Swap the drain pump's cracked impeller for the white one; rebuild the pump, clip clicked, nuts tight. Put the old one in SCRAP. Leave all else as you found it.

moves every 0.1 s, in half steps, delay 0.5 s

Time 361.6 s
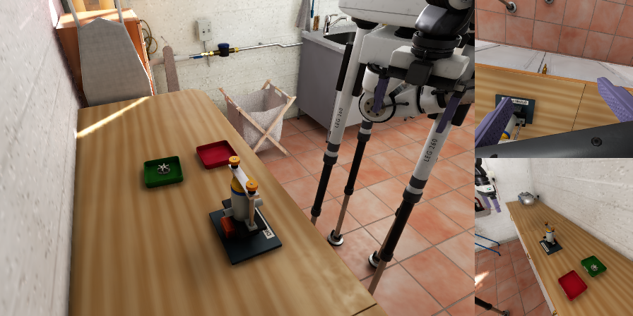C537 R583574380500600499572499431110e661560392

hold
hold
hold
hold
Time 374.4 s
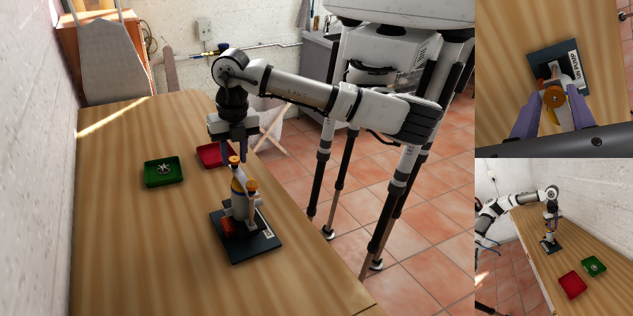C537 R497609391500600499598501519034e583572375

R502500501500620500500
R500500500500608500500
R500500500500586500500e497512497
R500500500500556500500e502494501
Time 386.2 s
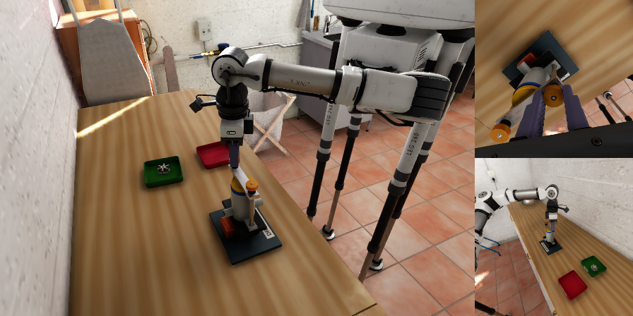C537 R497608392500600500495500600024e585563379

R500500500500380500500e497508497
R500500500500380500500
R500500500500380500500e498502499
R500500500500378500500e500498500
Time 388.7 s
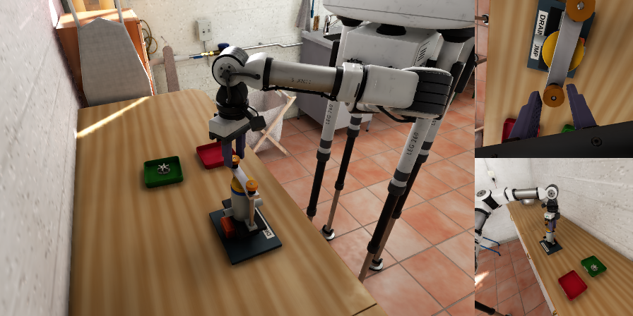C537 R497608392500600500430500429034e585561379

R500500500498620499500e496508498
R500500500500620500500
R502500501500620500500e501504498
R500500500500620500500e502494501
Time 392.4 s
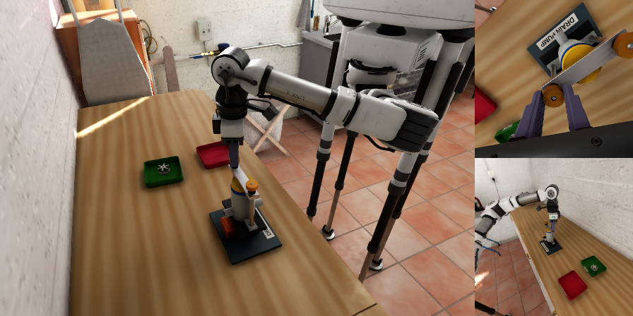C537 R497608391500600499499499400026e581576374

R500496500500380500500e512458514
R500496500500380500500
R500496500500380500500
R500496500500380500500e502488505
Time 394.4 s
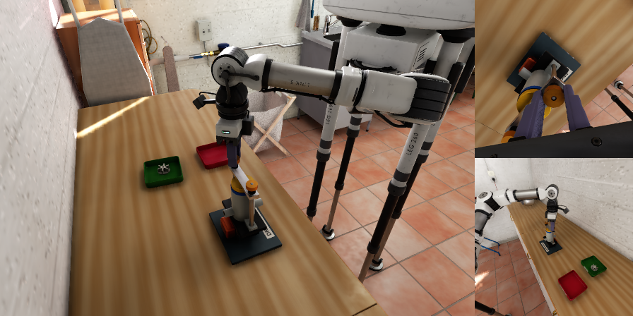C537 R497608392500600500524500597026e585563378

R499494502500380500500e497498501
R499494502500380500500e498492504
R499494502500380500500e497498501
R499494502500380500500e497498501
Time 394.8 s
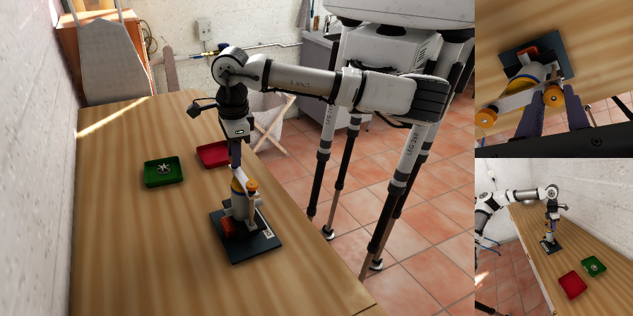C537 R497608392500600500464500593026e585563378

R499494502500380500500e496504498
R500496500500380500500
R500500500500380500500e501494503
R500500500501384498500e499498502
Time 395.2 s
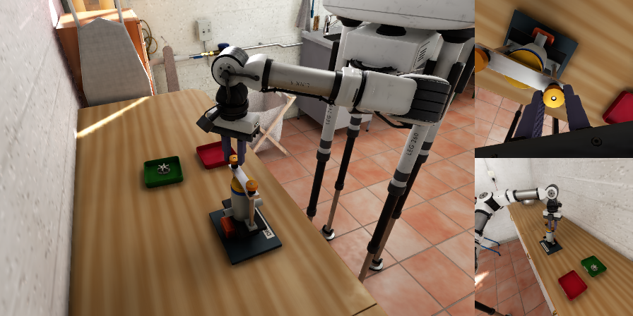C537 R497608392500600500407500536026e585563378

R500500500501402498500
R500502500500428500500
R500500500500460500500
R500500500500484500500
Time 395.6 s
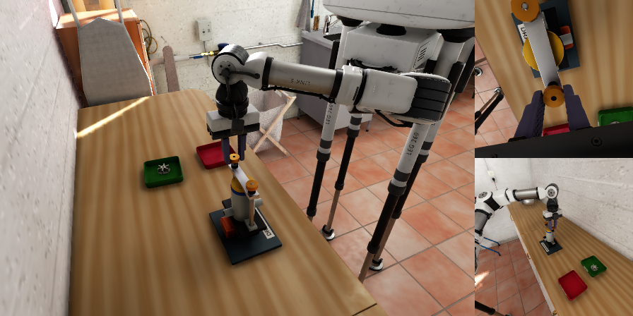C537 R497607392499600500411499455026e585563378

hold
hold
hold
R500480500
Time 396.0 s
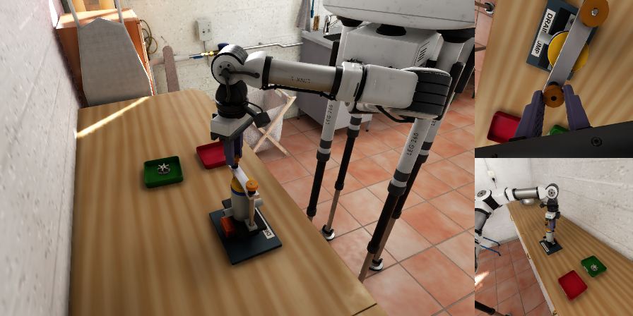C537 R497607392500600499453499412026e585561379

R500462500
R498452506500504500500
R496460514500508500500
R493488532500518500500e487504501
R488520547500528500500
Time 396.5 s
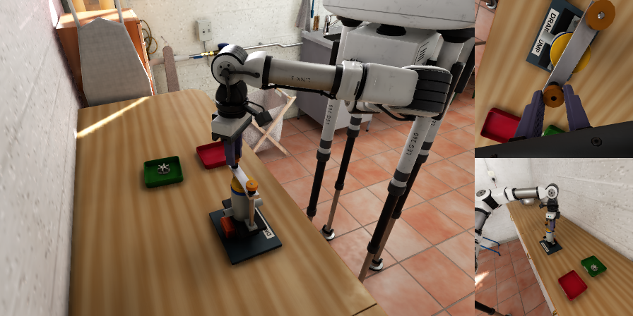C537 R497607392500600500456500410026e585560380

R486544557500536500500
R485550561500538500500
R486554562500538500500
R487554560500538500500
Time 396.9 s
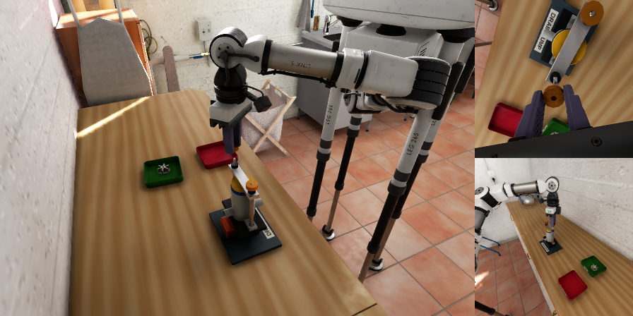C537 R496599393500600500452500412026e584557382

R486556557500538500500
R487558555500538500500
R489562552500538500500
R490568544502538501500
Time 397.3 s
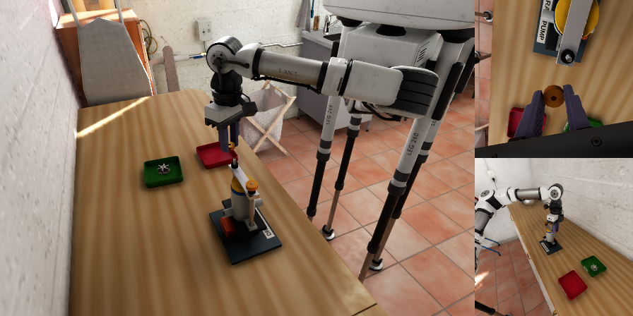C537 R493607405500600499432499426026e580561380

R491572535502540501500
R494576528500540500500e475548493
R496578520500538500500
R498578514500538500500
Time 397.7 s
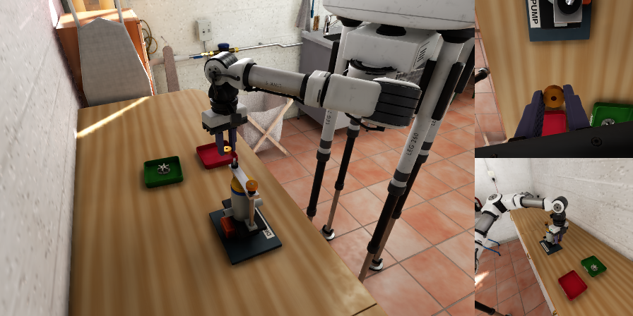C537 R490619416500600499415499447026e573566380

R499580506500538500500
R501578503500538500500
R502570501500532500500
R500558500500526500500
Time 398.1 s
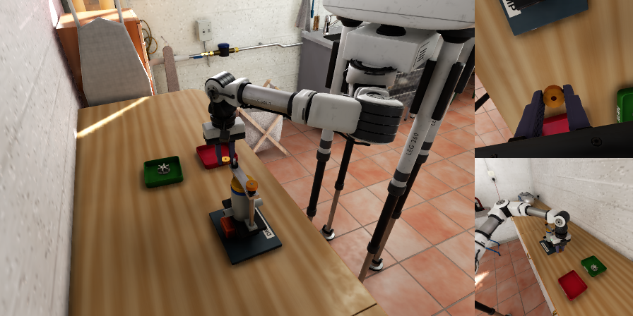C537 R489634423500600499404500472026e568574379

R500542500500516500500
R500530500
hold
R500504500
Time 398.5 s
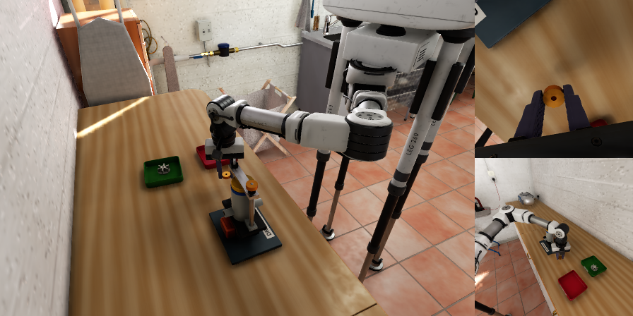C537 R489650424500600499400500498026e565583377

R500502500
hold
hold
R500502500500500500516
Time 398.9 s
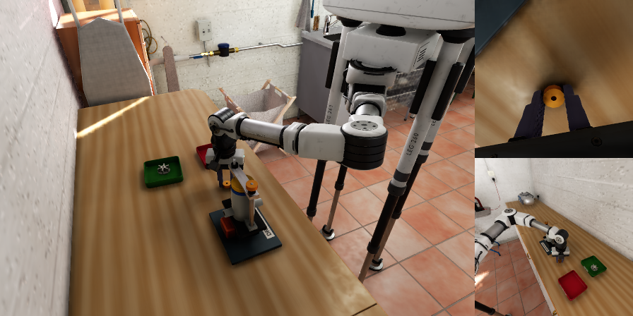C537 R489658424500600499400500508026e564588377

hold
hold
hold
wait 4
R500480500500502500500
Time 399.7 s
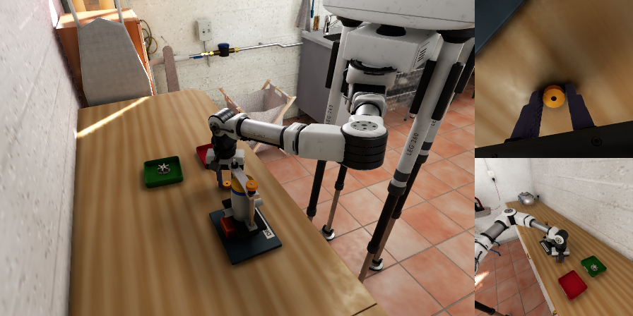C537 R489658424500600499400500508038e564588377

R498458499500506500500
R498428499500516500500
R500412500500528500500
R500400500500536500500e507462505
R500398500500540500500e504466506
R498398499500538500500
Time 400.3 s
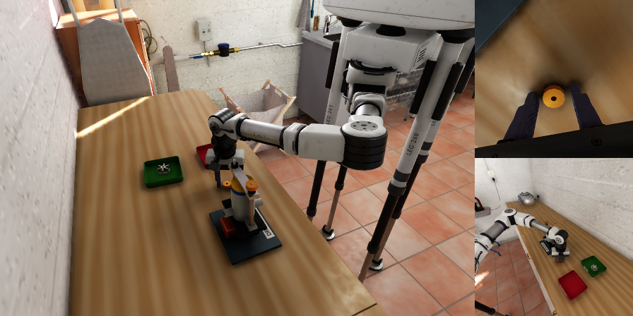C537 R489657424500600499400500508042e564588377

R499400497501538498500
R502400490501538498500
R506404481500538500500
R513412460500538500500
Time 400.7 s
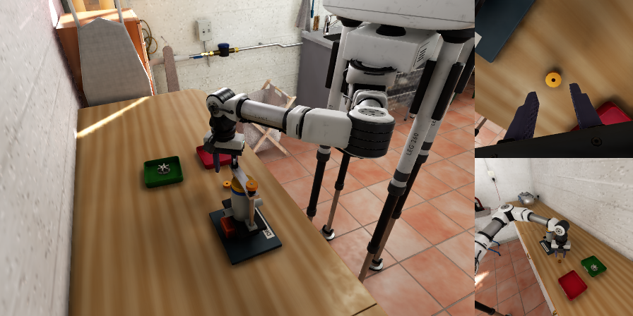C537 R489641424500600499403500525042e565581378

R516426442500538500500
R523446423500538500500
R527462412500538500500
R530474406500538500500e553492488
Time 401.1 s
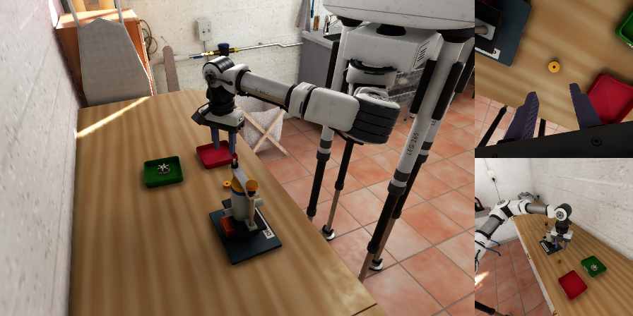C537 R489620424500600500413501550042e566573380

R530480406500538500500e552490492
R531480404498538499500
R531482404498540499500e544494495
R531484404500540500500e542486499
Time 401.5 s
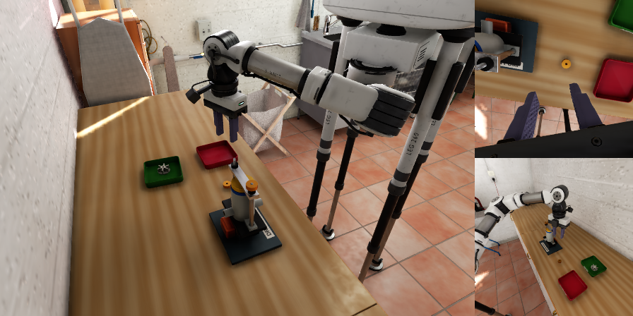C537 R492605413500600499430500571042e572569379

R531490404500538500500e538494497
R527502413500536500500
R523516427498532499500
R514526452498524499500
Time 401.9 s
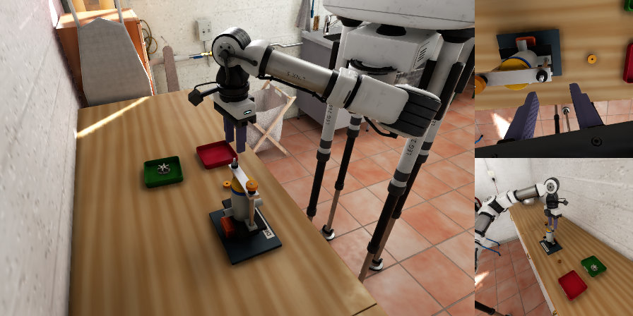C537 R498600394500600500451500587042e582569376

R508528475500524500500e516502498
R503520493500552500500e513494501
R500508500500588500500
R499500502499612502500e498500499
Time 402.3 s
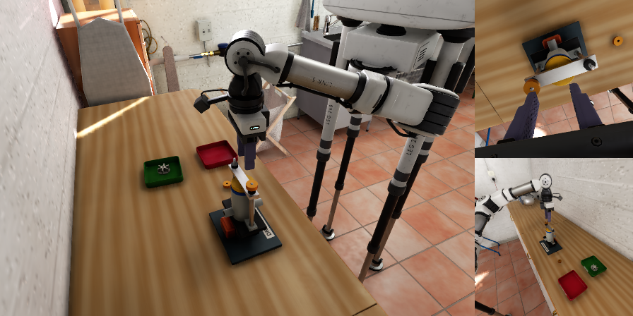C537 R504598375500600500476500597042e590568376

R498500499500618500500e504498502
R500500500500620500500
R500500500500620500500e500502500
R500500500500620500500e502496501
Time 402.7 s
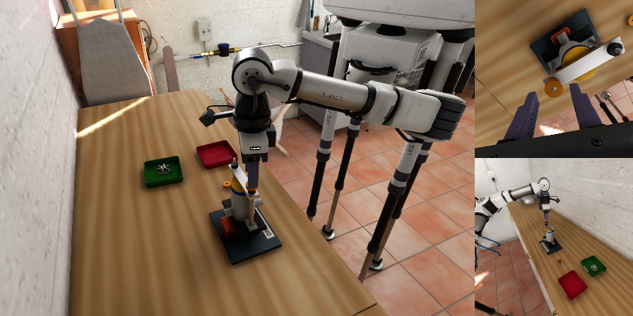C537 R507603369500600500499500600042e593570375

R500500500500620500500
R500500500500620500500e500500500
R500502500500620500500e501494503
R500498500500618500500
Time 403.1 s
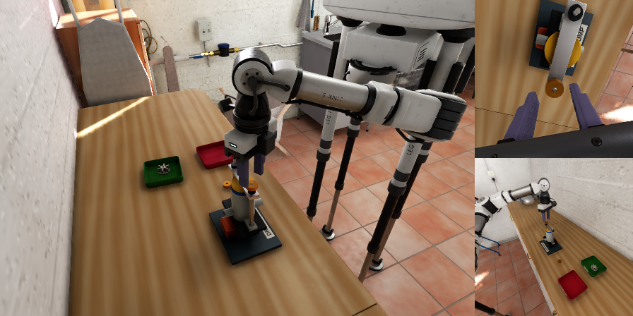C537 R507603369500600499571500571042e592571375

R500498500500608500500e499506497
R500500500500570500500
hold
R500500500500506500500
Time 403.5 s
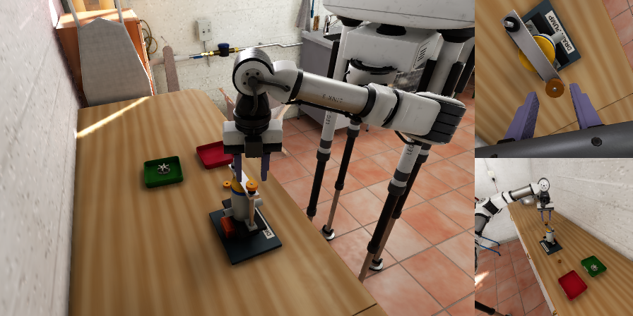C537 R506603369500600500600500495042e592571374

R500500500
hold
R500508500
R500520500
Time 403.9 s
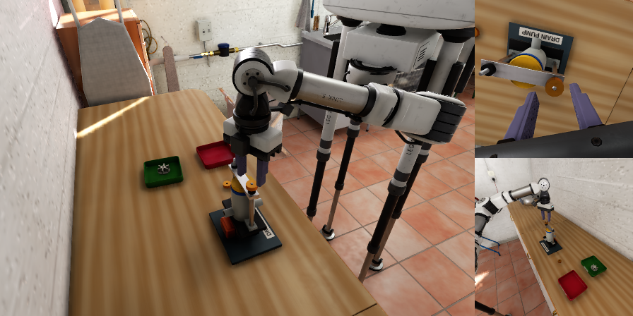C537 R506603369500600500573500432042e592571374

R503530499
R503530499
R503522499
R500510500
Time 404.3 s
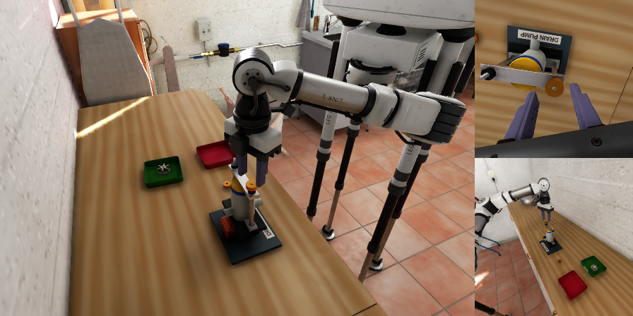C537 R506603369500600500571500430042e592571374

hold
hold
R499500502500500500460
R500500500500500500460
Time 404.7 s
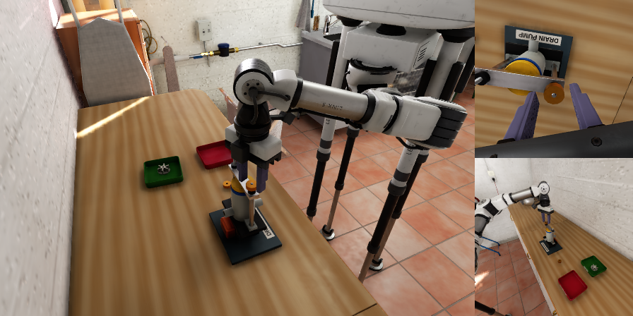C537 R507608369500600500571500430042e593574373

R500500500500500500460
hold
R500500500500500500471
hold
hold
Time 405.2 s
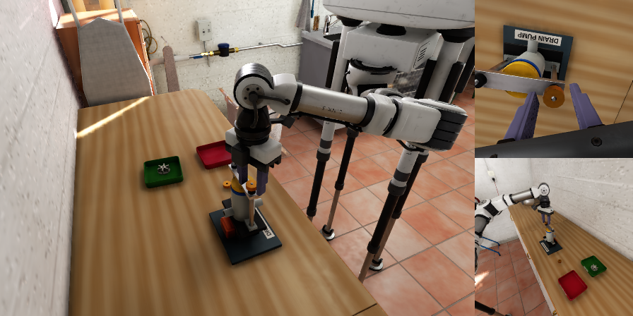C537 R507609369500600500571500430042e594574373

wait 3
R500508500500490500500
R500514500500476500500
R500516500500452500500
R500516500500432500500
R500516500501412498500
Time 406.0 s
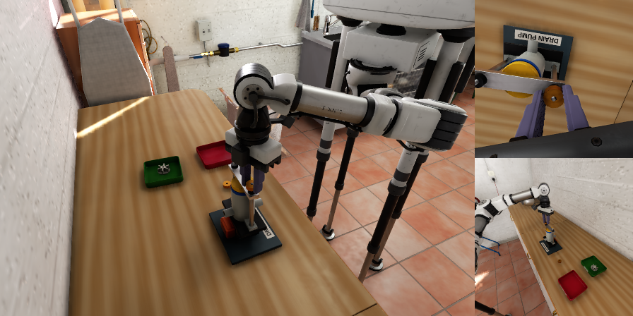C537 R507609369500600500571500430024e594574373

R500516500501406498500e506480507
R500516500501434498500e506482507
Re504496502
hold
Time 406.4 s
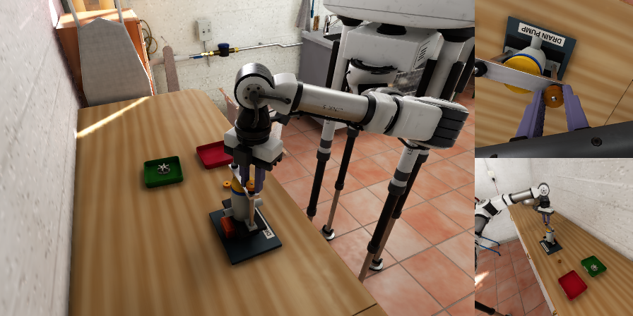C537 R507609369499600499585500447024e594574373

hold
hold
R500514500503458499500
R500514500502414501500
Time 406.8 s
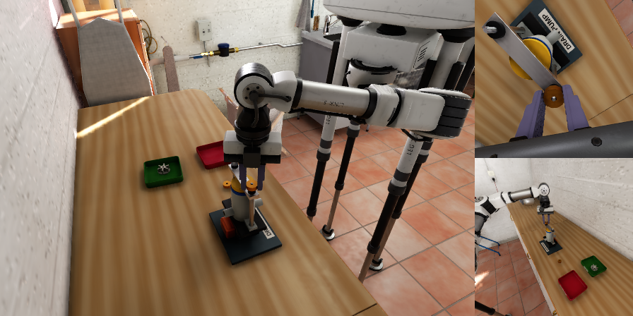C537 R507609369500600499600500495024e595569375

R500514500502388501500
R501512498500382500500
R500512500502378501500e502486505
R501510498502378501500e502498501
R500510500502378501500e502500501
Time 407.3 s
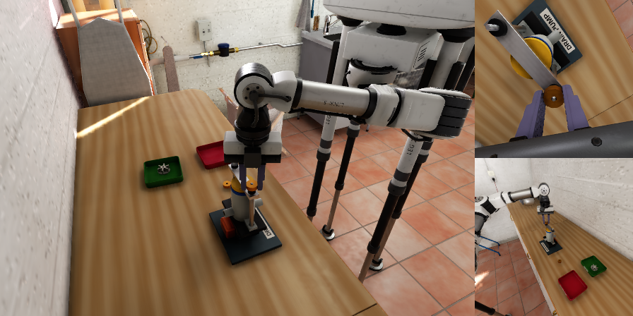C537 R507609369500600499600500504024e595569375

R500510500500378500500e499508497
R500508500500378500500
R501508498502380501500e500510496
R501508498502380501500e501504498
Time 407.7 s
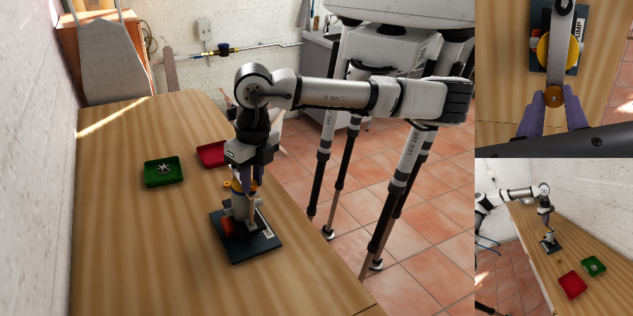C537 R507609369500600499567501574024e595564377

R501506498502378501500e503500499
R501506498500378500500e501502498
R501504498500378500500
R500504500500378500500e502510496
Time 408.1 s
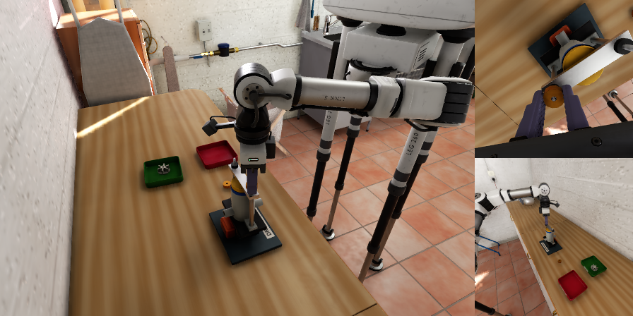C537 R507609369500600499490501599024e595564377

R501504498500378500500
R501502498500380500500e499506497
R501502498500380500500e503502499
R501502498500378500500
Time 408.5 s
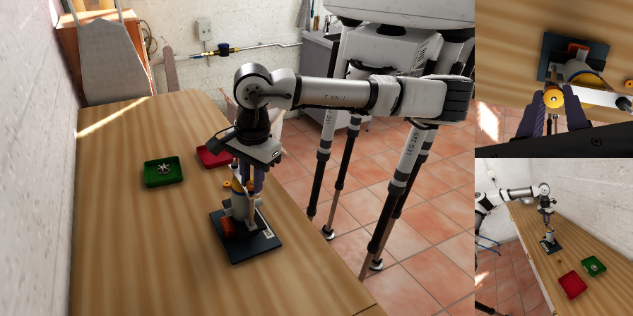C537 R507609369500600499420501560024e595564377

R501500498500380500500e502498501
R501500498499384502500e503502499
R501500498499394502500
R501500498500432500500
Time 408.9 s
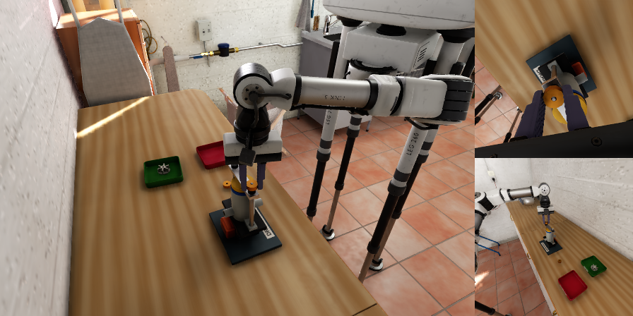C537 R507609369500600499402500480024e595564377

R501500498500472500500
hold
hold
R501500498500500500510
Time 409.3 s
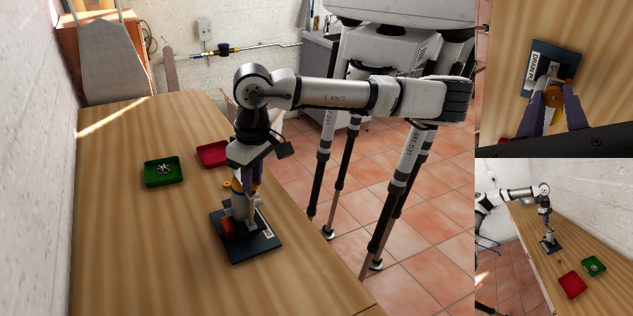C537 R507609369500600500448500415024e595564377

hold
hold
hold
R499498502500508500500
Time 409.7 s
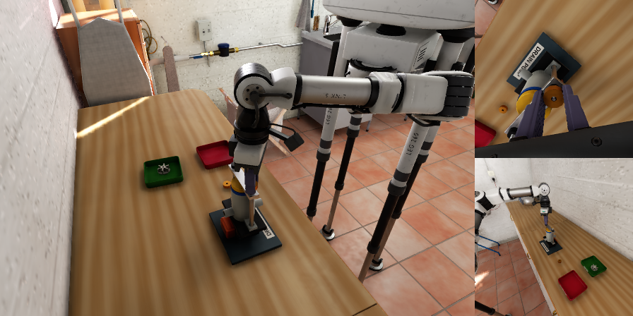C537 R507609369500600500476500403024e596562378

R499498502500542500500
R499500502500582500500
R500502500500608500500
R498502499500616500500
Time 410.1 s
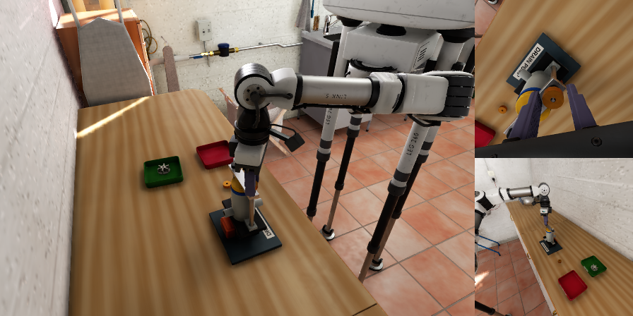C537 R507609368500600500476500403034e596562378

R500500500500620500500
R500500500500620500500e492534488
R500500500500620500500
R497500501500620500500
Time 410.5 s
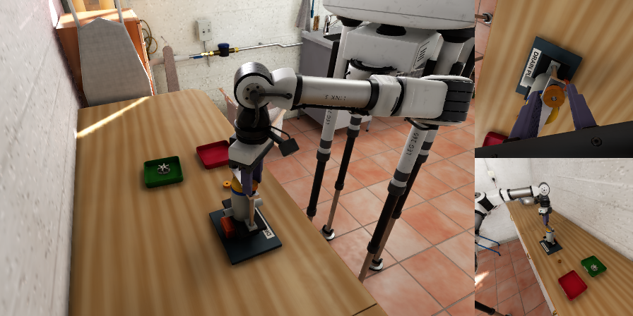C537 R507609369500600500443500418034e595564377

R500500500500620500500e499508497
R500500500500620500500e502498501
R500500500500620500500
R499500502500620500500e499510497
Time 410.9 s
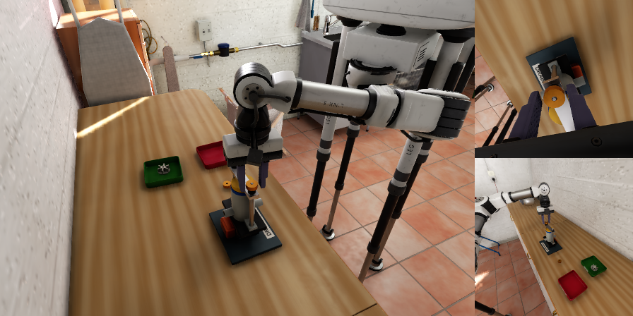C537 R507609368500600500401500487034e594570375

R500502500500620500500e502496501
R501502498500620500500
R500500500500620500500e500502500
R499500502500620500500e504496502
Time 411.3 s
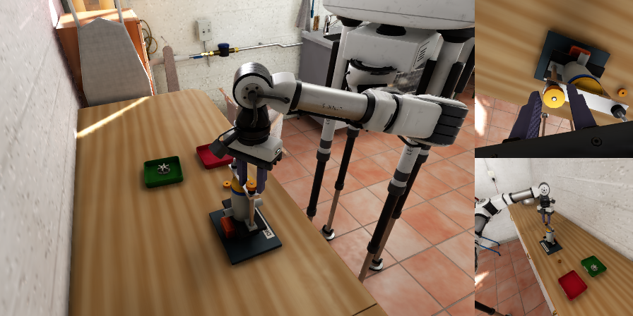C537 R507609368500600499423500564034e594572374

R500500500500620500500
R500498500500620500500e501504498
R500500500500620500500e504496502
R500500500500620500500
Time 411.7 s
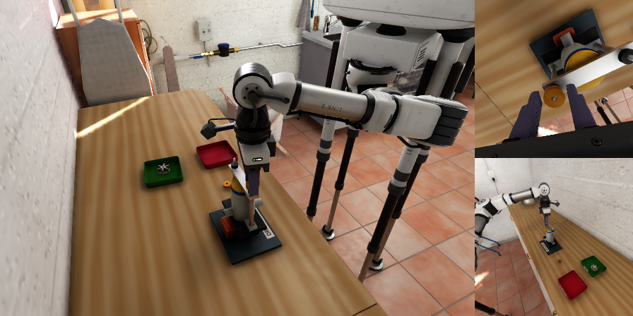C537 R507609369500600499496501600034e594573374

R500500500500620500500
R500500500500620500500e502496501
R500502500500620500500
R500500500498620499500e500500500
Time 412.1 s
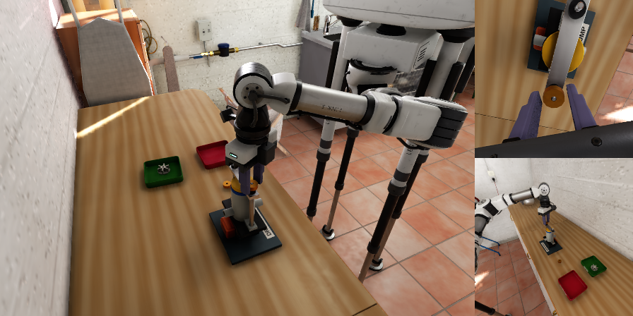C537 R507609369500600499572501570034e594574374

R499500502500620500500e499496502
R498500499500620500500e501492503
R500500500500616500500
R500500500500604500500
